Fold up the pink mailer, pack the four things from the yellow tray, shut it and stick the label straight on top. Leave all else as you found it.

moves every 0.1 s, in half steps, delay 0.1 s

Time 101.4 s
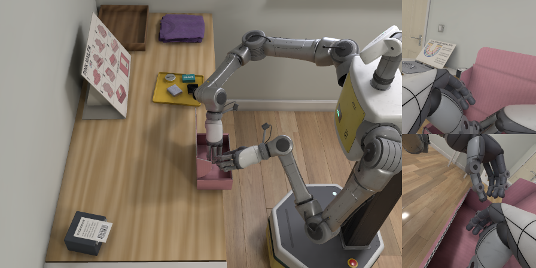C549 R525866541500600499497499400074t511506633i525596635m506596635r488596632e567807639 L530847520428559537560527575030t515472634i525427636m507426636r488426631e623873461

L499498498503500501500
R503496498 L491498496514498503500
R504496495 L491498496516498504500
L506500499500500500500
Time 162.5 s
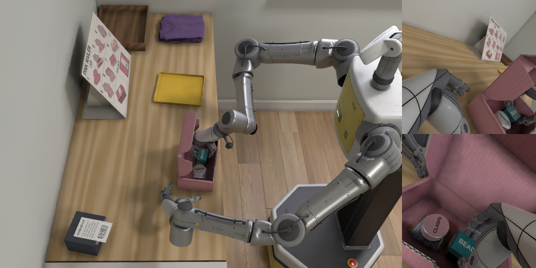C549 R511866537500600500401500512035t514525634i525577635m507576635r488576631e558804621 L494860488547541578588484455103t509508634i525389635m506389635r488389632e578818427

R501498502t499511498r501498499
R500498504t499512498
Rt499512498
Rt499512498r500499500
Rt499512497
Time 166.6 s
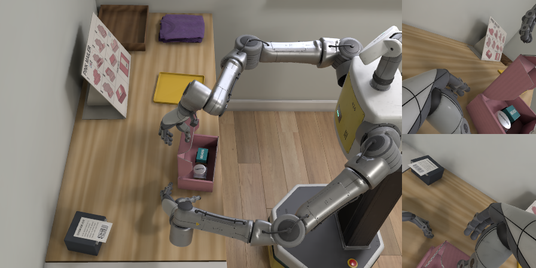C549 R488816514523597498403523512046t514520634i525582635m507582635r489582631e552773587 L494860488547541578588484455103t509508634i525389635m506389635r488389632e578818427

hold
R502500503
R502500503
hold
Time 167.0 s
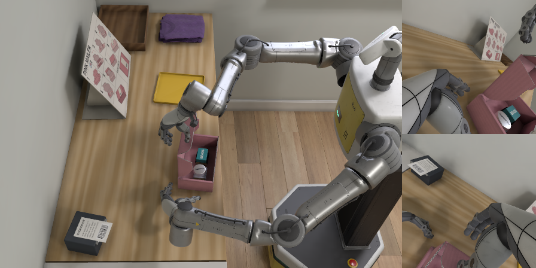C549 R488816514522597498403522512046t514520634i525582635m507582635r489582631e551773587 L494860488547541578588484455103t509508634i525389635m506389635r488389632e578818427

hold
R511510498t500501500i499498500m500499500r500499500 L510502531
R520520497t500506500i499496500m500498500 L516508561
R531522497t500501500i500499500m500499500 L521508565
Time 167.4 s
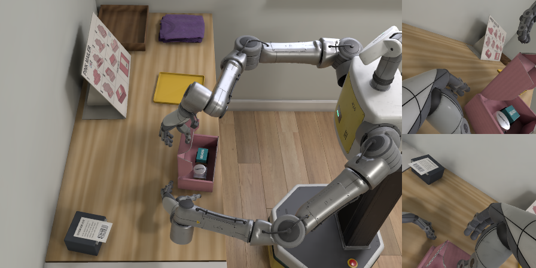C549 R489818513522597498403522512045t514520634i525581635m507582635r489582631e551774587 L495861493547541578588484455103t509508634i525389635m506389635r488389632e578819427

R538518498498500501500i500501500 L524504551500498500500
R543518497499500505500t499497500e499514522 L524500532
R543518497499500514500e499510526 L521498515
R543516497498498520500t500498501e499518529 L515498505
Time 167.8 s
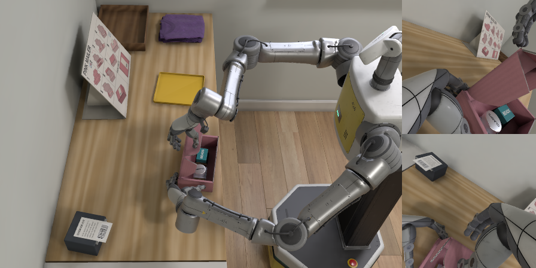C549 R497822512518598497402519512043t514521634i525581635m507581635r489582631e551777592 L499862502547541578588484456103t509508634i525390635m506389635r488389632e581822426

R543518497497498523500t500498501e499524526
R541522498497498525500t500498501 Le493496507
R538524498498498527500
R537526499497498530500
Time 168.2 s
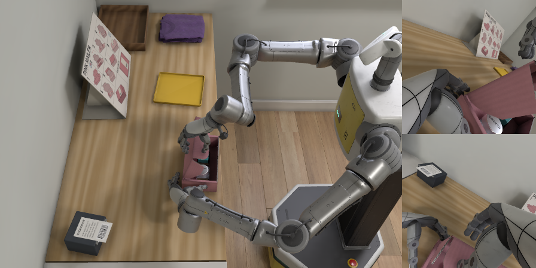C549 R504827511500600495401500510045t514520634i525581635m507581635r489582631e551781598 L500862502547541578588484456103t509508634i525389635m506389635r488389632e581823424

R537530499497496530500
R531534497497496525500t500499500
R525538499498496520500
R516542500498494515500
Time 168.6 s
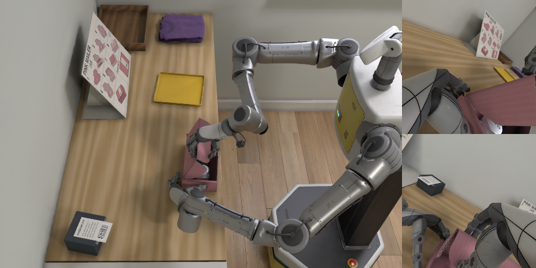C549 R511833511480598493402480508046t513519635i525581635m507582635r489582631e552787602 L500862502547541578588484456103t509508634i525389635m506389635r488389632e581822425

R507544500497492511500
R498546501497492507500t500501499
R489540502498492504500e505522511
R490528503
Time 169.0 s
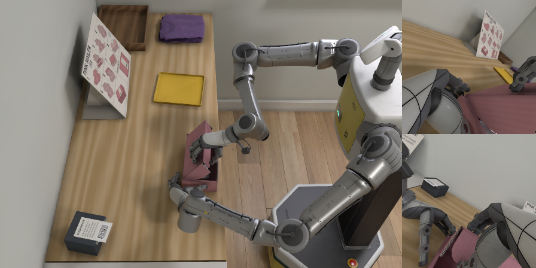C549 R511842510474596490404474503047t513518634i525581636m507582635r489582631e553795604 L500862502547541578588484456103t509508634i525389635m506389635r488389632e581822425

Ri500499500r500499500
Rt501507500i500496500m500498500r500496500
Rt501511499i500494499m500497499r500495500
Rt501512499i500493499m500496499r500499500
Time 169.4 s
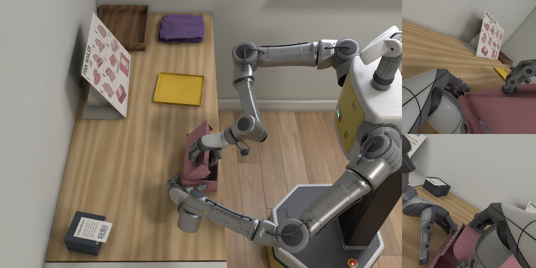C549 R510844510473596489404473502048t513518634i525582636m507582635r489581631e553796604 L500862502547541578588484456103t509508634i525389635m506389635r488389632e581822425

R501508502501500502500t501512499i499493499m499496499r500498500 L505498501500498500500
R505512501502500503500t501512498i499492499m499495499r500498499 L512498500500496500500
R508518502501500506500t500508499i499494499m500497500 L515500498500494500500
R508522502501500509500t499503499i500497499m500499500r500499500 L512500497500494500500
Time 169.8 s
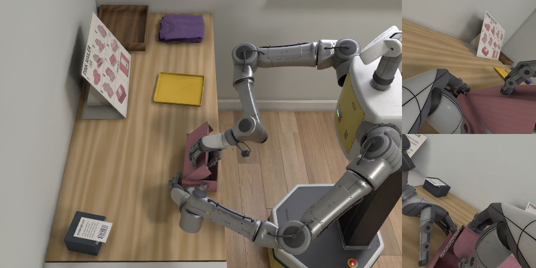C549 R511845510471595490404471501039t514524634i525579635m506580635r489579631e553796604 L501862502545541579589484457103t509508634i525389635m506389635r488389632e583822423

R508526502501502513500t499500500i500499500 L512500500500494500500
R508526502501502513500t499500500m500500501 L512500500500494500500
R508522502501500509500t499500500i500500501m500500501
R509520504t499500500
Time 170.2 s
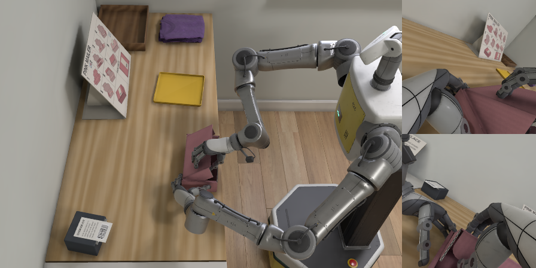C549 R513849510462592490408462502043t514521634i525579635m507580635r489579631e554801603 L503863501542541581591484461103t509508634i525389635m506389635r488389632e586823419

R508520502t499501500e502508499
R508520502t499502500i500499500m500499500
R505518501501500502500t500503500m500499500
R504516502t500504500i500500499r499500500
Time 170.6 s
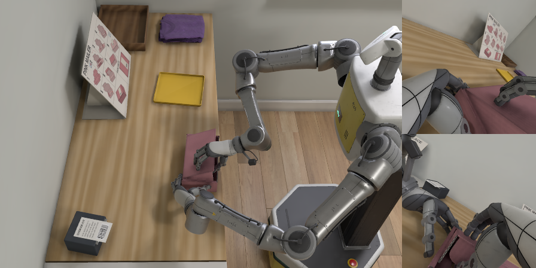C549 R515852510460591490408460501049t513516634i525580636m507582635r489579631e554803603 L503863501542541581591484461103t509508634i525389635m506389635r488389632e586823419

R502512503500500500500t500506499i500499500m500498500
Rt501510499i500497500m500496500r500499500
Rt501511499i500496500
hold
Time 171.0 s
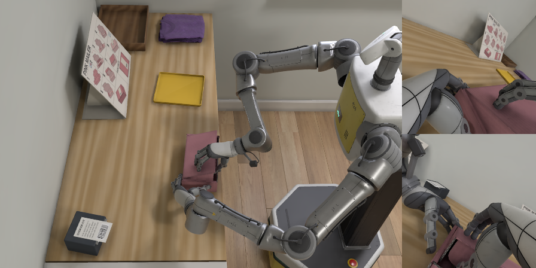C549 R515853510459590490409459501049t513517634i525580636m507583635r489580631e555805602 L503863501542541581591484461103t509508634i525389635m506389635r488389632e586823419

Rt501509499m500496499
Rt500508498
Rt500507499
Rt500505499i499498499 L500500500
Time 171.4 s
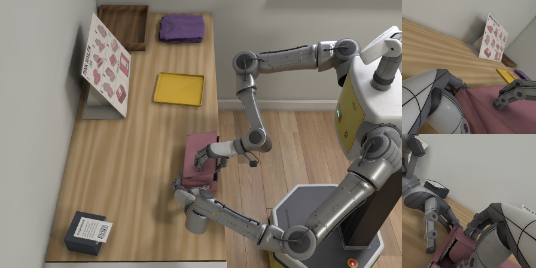C549 R515853510459590490409459501046t513519634i525580636m507583635r489580631e555805602 L503863501542541581591484461103t509508634i525389635m506389635r488389632e586823419

Rt500504500m500497500
L501498502
Rt500507499i500497500
Rt501509499m500496500
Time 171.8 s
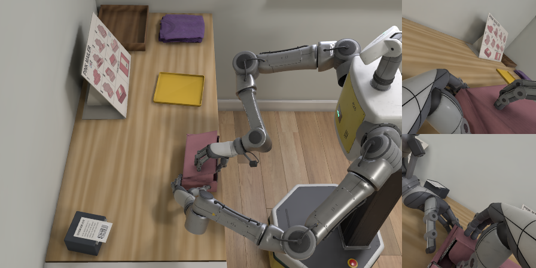C549 R515854510459591490409459501047t513517634i525580635m507583635r489580631e555805602 L503863501542541581591484461103t509508634i525389635m506389635r488389632e586823419

R499504503500500496500t501507499i500498500m500497500r500499500
R501502502500502484500t500501500i500499500m500499500
R505502501499502472500t500499500i500501500m500501500r500501500
R507502503499500468500t500498500e496482509
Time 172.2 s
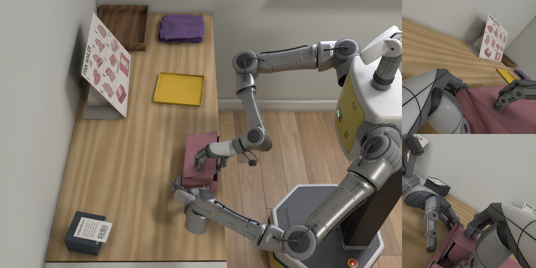C549 R516854510465593490406465502049t513517634i525580635m507584635r489581632e555804603 L503863501542541581591484461103t509508634i525389635m506389635r488389632e586823419

R507502503497500469500i500501500
R505502501498500471500t500501500i500501500m500499500r500499500
R505504501498500473500t500499500i499503500m500499500r500501500
R505504501498500473500t500498500i500508500m500502500r500508499 L499498503
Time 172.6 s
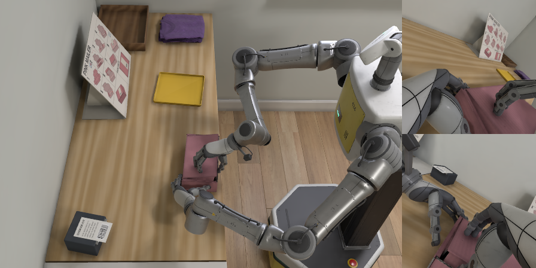C549 R518854510485598489401485502058t512512634i525582635m507590636r489583632e554801604 L503863501542541581591484461103t509508634i525389635m506389635r488389632e586823419

R504506502499500475500t499494499i500511500m499505499r500511500 L497498502
R502506503499500479500t499492499i500512500m499508499r500513500 L495498503
R502506503500500484500t499495500i500508500m499508500r500508500 L495498503
R499506503500500488500
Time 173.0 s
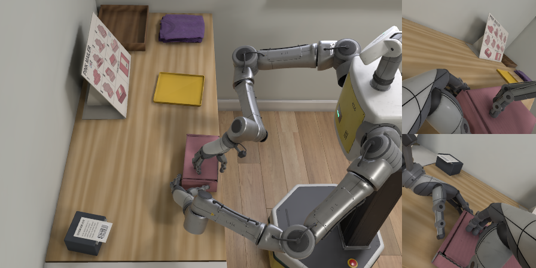C549 R519855510501599488400501502072t511506634i525594635m507595634r489596632e554800605 L502863501542541581591484461103t509508634i525389635m506389635r488389632e586823420

R498504504499500491500m499506501r500501500
hold
R499504503
L501498502
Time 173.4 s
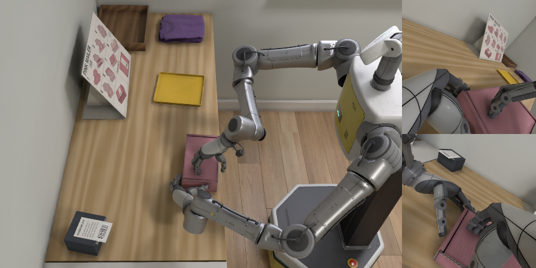C549 R519855510506599488400506502075t511505634i525596635m506597634r489598632e554800605 L502863501542541581591484461103t509508634i525389635m506389635r488389632e585823420

hold
Rm499506502
hold
R499494503t500498500i500503500m499509502r500502500 L499494491t500498500i500502500m500503500r501502500
R498454504e495470503 L495480454500498500500t501494500i500506500m500506500r501505500
R498416508499498498500i500502500m500506500e492444510 L496468420499492503500t501491500i500509500m500509500r500508500
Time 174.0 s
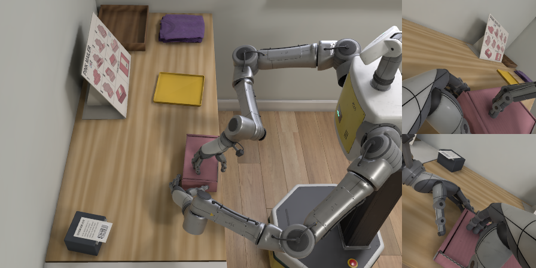C549 R519854510506599488400506502080t511504634i525598635m506603636r489599632e554800605 L501862499542540581591484461100t509507634i525391636m506391635r489390632e585823420

R502414529503486498500m501496499e496442533 L508458418497476507500t502490500i500510500m500510500r500510500
R500438554506472499500m501494499e505452562 L526458435495460510500t502490500i500510500m501511500r500511500
R498466569508464498500 L532462457495452510500t502490500i500510500m501511500r500511500
R495488573508464498500 L532470471495452510500t502489500i500511500m500511500r500511500
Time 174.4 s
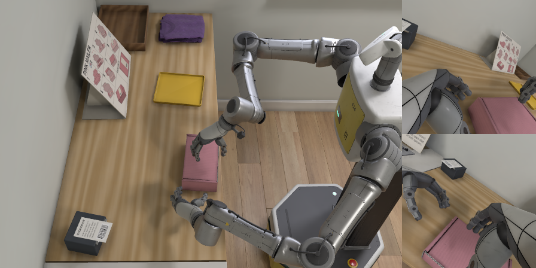C549 R518839517508599492401507488080t511503634i525599635m506601635r489600632e553788612 L503855483521545587598489483075t511495634i525404636m506403635r489402632e596816405

R496498559506472499500m500499500 L525478480496462509500t502489500i500511500m500511500r500511500e539430453
R497500542503480498500 L522482494501476506500t502489500i500511500m500511500r500511500e535488476
R498500532503484498500 L520486502503482505500t502490500i500511500m500512500r500511500e541548491
R500500531504484500500 L520488502500482504500t501491500i500511500m500512500r500511500e548580501
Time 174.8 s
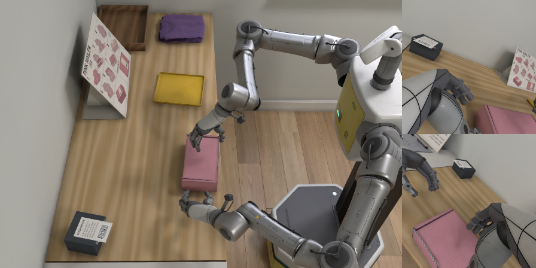C549 R517838529510599498405509469080t511503634i525599635m506599635r489600632e557785625 L507850479496548588600494507049t513482634i525417636m507417635r489416632e608804394

R500498538504482500500 L520484497500476507500t501491500i500506500m500506500r500507500e556600511
R498498555506472499500 L523478488497464511500t501493500i500506500m500504500r500505500e573630528
R498498569506464499500 L525474480494454513500t500498500m500503500r500504500e576644547
R500498573503460498500 L517472471491448515500t500498500e561632561
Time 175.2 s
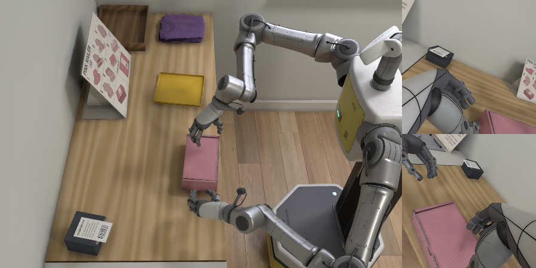C549 R517838539511599504413512452080t511503634i525599635m506599635r489600632e560782634 L511846477475549584596501528030t515472634i525427636m507426635r489425632e621824395

R502502572503460498500 L501472467484454519500t500497499i500503499
R499502568503460501500 L469476465474468523500t500501500i500500499
R500502566500460500500 L440484466463484525500t500501500
R500502566498460501500 L422490468457498522500t500496500i500502500m500501500
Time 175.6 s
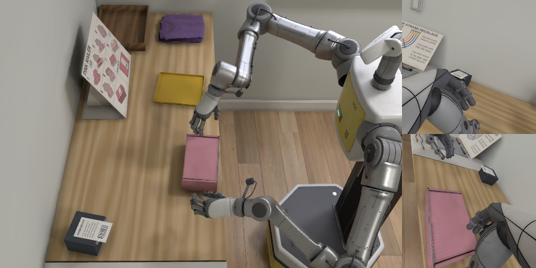C549 R517839554509599509431513428080t511503634i525599635m506599635r489600632e567779646 L507840470446554565583521551026t515471634i525429635m507428635r489428632e629844405

R502502564498460501500 L414492470453506519500t501489498i499506499m500503499e436468502
R504502563500460500500 L411492470453508519500t501485496i499509498m500504498e434462503
R504502563500460500500 L413492469453508519500t499503501i500497501m500499501e435466509
R504502563498458501500 L413492469451508520500m500497501e437470515
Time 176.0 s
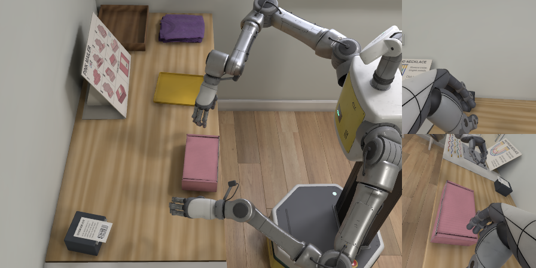C549 R517840568505599511456512411080t511503634i525599635m506599635r489600632e574776656 L488839463440565547580549535011t517460631i524436633m507431634r489428632e616839407

R505502565498458501500 L413492469451508520500
R504502563500460500500 L411492470453508519500m500499500
R502502557500464500500 L411494470453510519500
R501500532500478500500 L414494470451510520500
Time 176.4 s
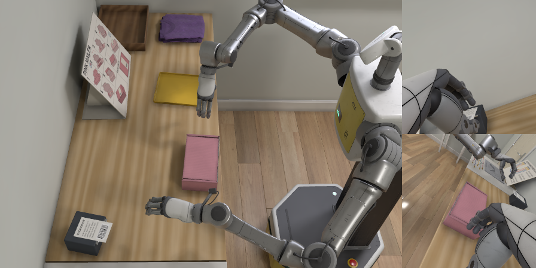C549 R517840582501599510485510402080t511503634i525599635m506599635r489600632e580776662 L468837456433569528573568507026t515470634i525428636m507428635r489428632e603832410

L425496473459506518500
R503498498502500499500 L459498483477502509500
L489500493
hold
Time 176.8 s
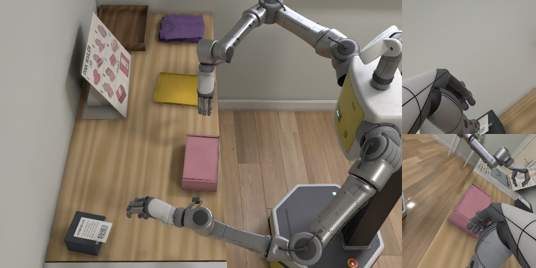C549 R517841584501599510491510401080t511503634i525599635m506599635r489600632e581776662 L455837452428567515566574486026t515470634i525428636m507428635r489428632e592830418

R503498501
hold
hold
L501498497
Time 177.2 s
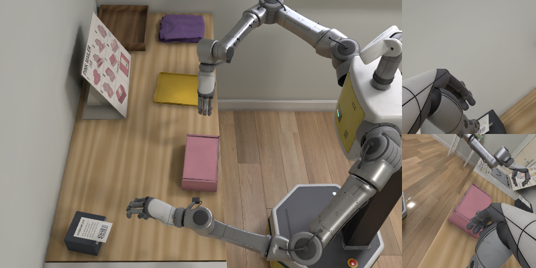C549 R517841584501599510491510401080t511503634i525599635m506599635r489600632e581776662 L455837452427567515566574487026t515470634i525428636m507428635r489428632e592830418

hold
hold
hold
B502502500
B509509500
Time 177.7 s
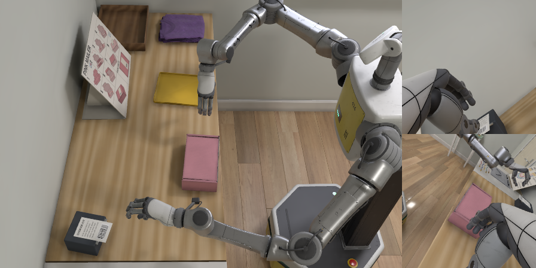C549 R517841584501599510491510401080t511503634i525599635m506599635r489600632e581776662 L455837451427567515566574487026t515470634i525428636m507428635r489428632e592830418

B518518500
B523524499
L497506490 B522523500
B513514500
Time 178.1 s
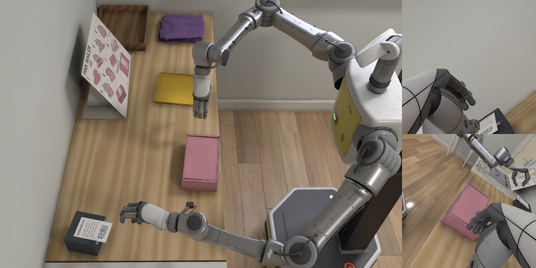C549 R511841578501599510491510401080t511503634i525599635m506599635r489600632e574776655 L449837445427567515566574487026t515470634i525428636m507428635r489428632e585830412

L510488505499502503500
hold
hold
hold
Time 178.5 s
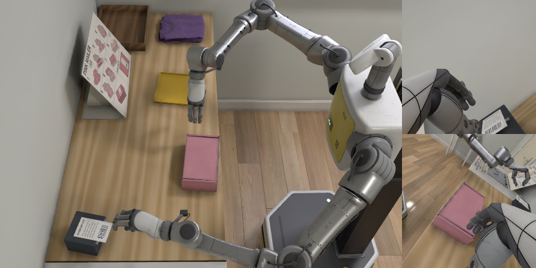C549 R508840574501599510490510401080t511503634i525599635m506599635r489600632e572776652 L446836441427566515565575486026t515470634i525428636m507428635r489428632e583830407

hold
L498502497
hold
hold
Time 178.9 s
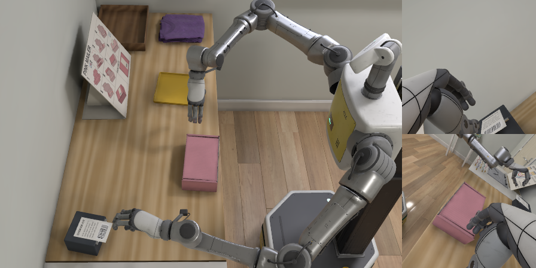C549 R507841574501599510491510401080t511503634i525599635m506599635r489600632e571776652 L445837441427567515565574486026t515470634i525428636m507428635r489428632e583830408

hold
L491542501
L480584503
L473588505
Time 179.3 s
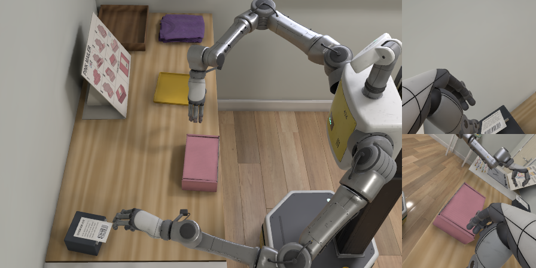C549 R508840574501599510491510401080t511503634i525599635m506599635r489600632e571776652 L445840441427567515565575486026t515470634i525428636m507428635r489428632e582833411

L467568508
L466538509
L467514508
L469498507
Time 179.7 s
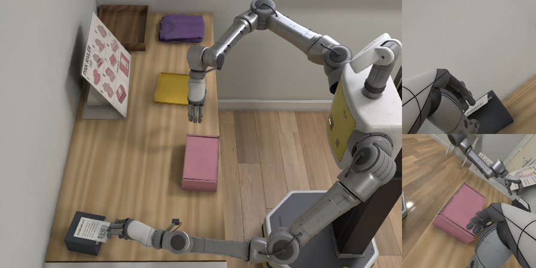C549 R507841574501599510491510401080t511503634i525599635m506599635r489600632e571776652 L437855443427567516565575486026t515470634i525428636m507428635r489428632e576840427

L474496507
L486496504
hold
hold
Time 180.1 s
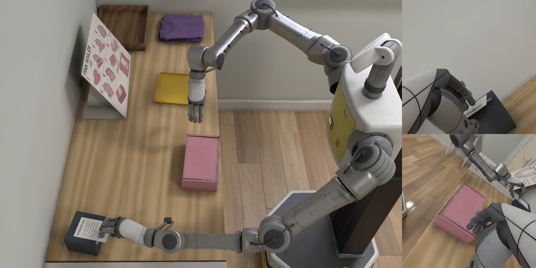C549 R507841574501599510491510401080t511503634i525599635m506599635r489600632e571776652 L431856444427567516565575486026t515470634i525428636m507428635r489428632e570837434

hold
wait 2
L504496500
hold
hold
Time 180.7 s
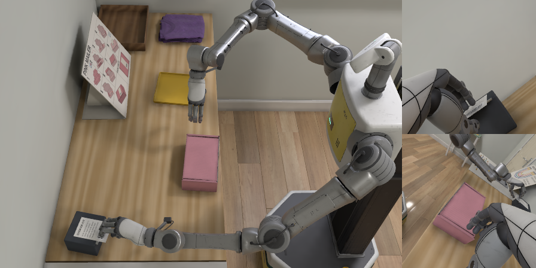C549 R507841574501599510491510401080t511503634i525599635m506599635r489600632e571776652 L431856444427567515565575486026t515470634i525428636m507428635r489428632e570837434

L503496498
hold
hold
Rt500502500i500497500m500497500r500497500 Lt501495500i500504500m500503500r500504500
Rt501505500i500493500m500493500r500494500 Lt501494500i500506500m500505500r500506500
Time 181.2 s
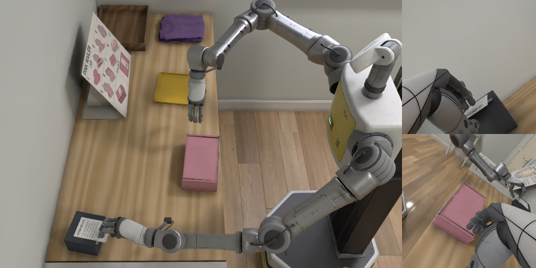C549 R507841574501599510491510401080t511503634i525599635m506599635r489600632e571776652 L432855444427567515565575486026t515470634i525428636m507428635r489428632e571837433

Rt501508500i500490500m500490500r500491500 Lt501494500i500506500m500505500
Rt502510500i500489500m500489500r500489500 Lt501495500i500506500m500505500r500506500
Rt502510500i500489500m500489500r500489500 Lt501495500i500506500m500505500r500506500
Rt502510500i500489500m500489500r500489500 Li500506500m500505500r500506500
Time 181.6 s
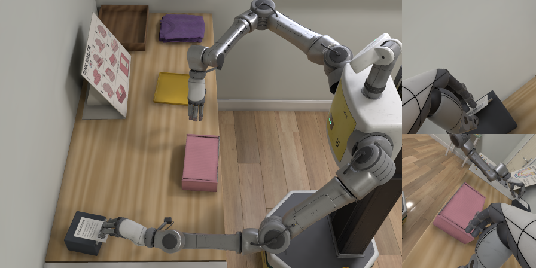C549 R507841574501599510491510401059t512512634i525587635m506588635r489589632e571776652 L432855444427567515565575486012t516463634i525436636m507434635r489435632e571837433

Rt502510500i500489500m500489500r500489500 Lt501496500i500507500m500505500r500506500
Rt502509500i500495500m500495500r500495500 Lt501496500i500507500m500505500r500506500
Rt501508500i500495500m500495500r500494500 Lt501496500m500505500
Rt500502499 Lt501494500i500502499m500505500
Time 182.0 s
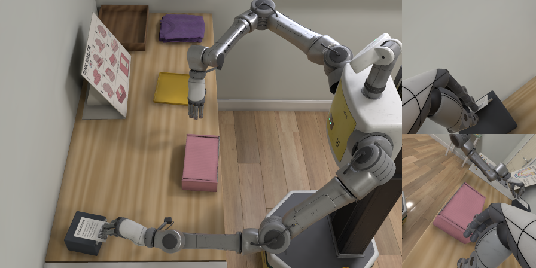C549 R507841574501599510491510401037t514524634i525576636m506577635r489578632e571776652 L432855444427567515565575486002t517460635i525442637m507441635r489443632e571837433

Rt500499500i500498500m500498500r500498500 Lt501493498i499506498m500501499r500505500
Rt500501500i500499500m500499500r500499500 L503498501t501486495i498508497m500502498
Rt500503500i500498500m500499500 Lt502481491i498509496m500503497
Rt501511498i500494499m500497499 Lt502483493i498507497m500502499
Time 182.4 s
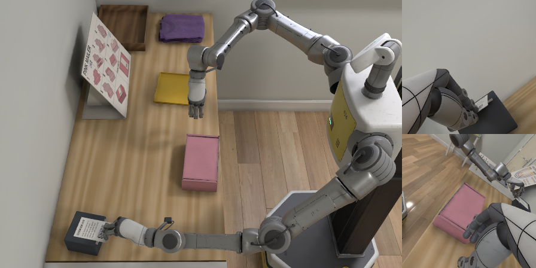C549 R508841574501599510491510401033t514525634i525574636m506574635r489575632e571776652 L432855444427567515565575486000t517458635i524447635m507444634r489447632e571837433

Rt500501500i501500500m500499500 L498490501t501490496i500502499m500499500
Rt500499501i500502500 L494474501t500496499i500502499m500499501
Rm500501500 L489456502t500495499i500501499r500496500
Rm500501500 L487444501t500492498i499503499r500500499
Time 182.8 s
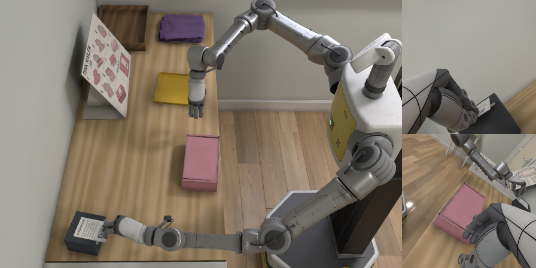C549 R507841574501599510491510401029t515528634i525573635m506573635r489574632e571776652 L431852444427567515565574486000t517457634i524449635m507444634r489448632e570836432

L488438503t501490497i499502499m500501500r500497500
L490434503t501489496i499503498
L500434507t501488496m500502499
L511434514500498500500t501487495i499505497
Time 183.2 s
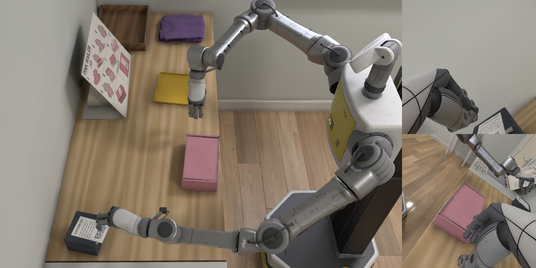C549 R507841574501599510490510401030t515527635i525574635m506574635r489574632e571776652 L428839445427567515565575486000t518456634i525447635m507444634r489445632e567828427

L531450532t501490497i499504498m500501500
L555474556499498503500t500498499i500500499m500499501
L569494568500498504500i500499500
L573500573502498503500e533534485
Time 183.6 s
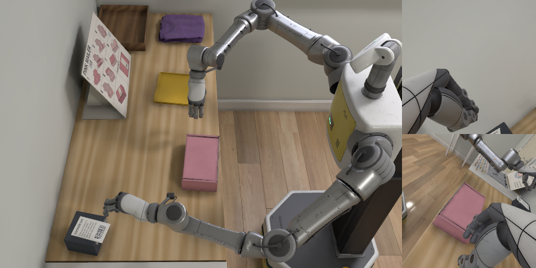C549 R507841574501599510491510401030t515527635i525574635m506574635r489574632e571776652 L436831454426566514565575487000t517457634i525447635m507445635r489445632e571825418

L573500573501498502500e527530491
L573502573499496503500e524534502
L573502573500496504500t501497499i500498500e521536508
L570502572
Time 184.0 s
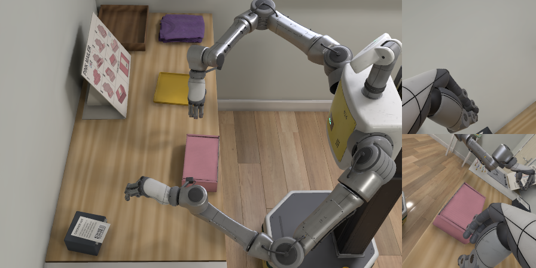C549 R507841574501599510491510401030t515527635i525574635m506574635r489574632e571776652 L452831469424564512564577490000t517457634i525447635m507444635r489445632e579833415

L570502572501498502500
L573502573499498503500i501498500
L573502573499498503500t501497499i501498500
L570500572502496503500i501498500e509534534
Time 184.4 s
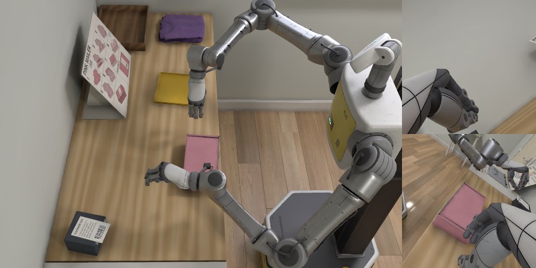C549 R507841574501599510491510401030t515527635i525574635m506574635r489574632e571776652 L467831485423563510562578491000t517457634i525447635m507444635r489445632e583840418

L571502574502496503500t500498499
L571502574499496503500
R499504494494500501500 L572502571
R493512485480500503500 L572500571499498503500e506532548
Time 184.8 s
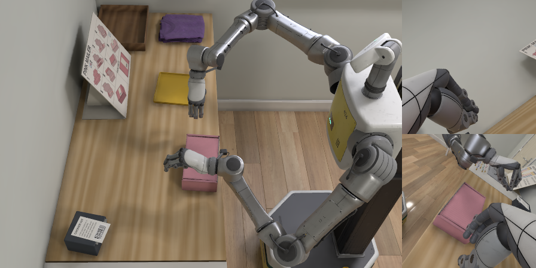C549 R507841574501600510491510401030t515527635i525574635m506574635r489574632e571776652 L482832501421561508561579493000t517458634i525448635m507444635r489445632e586848425

R490518480471500502500 L570502572500496504500i501497500e506532552
R488520480467500504500 L570504572i501497500e508532559
R490516483474500504500 L570502572501498502500e510530562
L572500571501496502500e512528565
